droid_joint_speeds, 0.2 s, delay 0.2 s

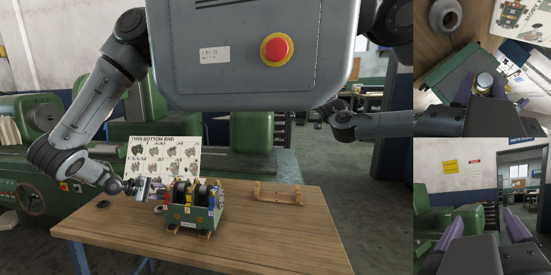R joints 20 54 -64 125 55 -19 23, 534 -206 1276, 97 16 19, 14 -98 10, 80. L joints -33 30 22 81 -67 23 104, 258 364 912, 58 -70 -41, 58 -1 82, 37. Torso joints 620. Base. Camera -452 -54 1370, 92 29 -28, 29 -96 -5

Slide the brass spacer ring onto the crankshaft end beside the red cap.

[0.00, 0.00, 0.00, 0.00, 0.00, 0.00, -0.01, 0.15, -0.01, 0.00, 0.00, 0.00, 0.00, 0.00, 0.00, 0.22, 0.000, 0.000, 0.000, 0.00]
